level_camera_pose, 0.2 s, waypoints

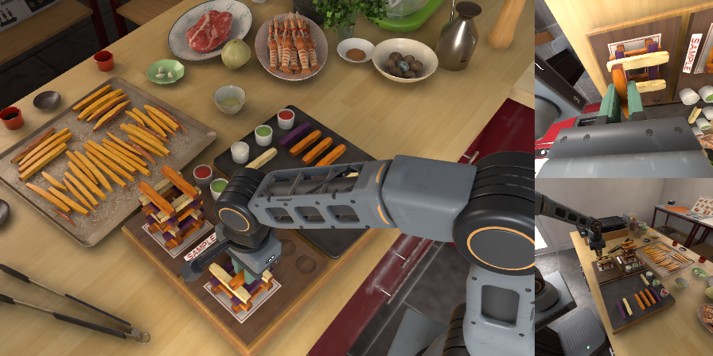R -34 764 425, -1 100 0, -72 0 70, 14. Camera 930, 0 78 63, 100 1 0
R491691356499600500428500570014

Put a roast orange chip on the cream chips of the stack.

R491693356499600500428500570012
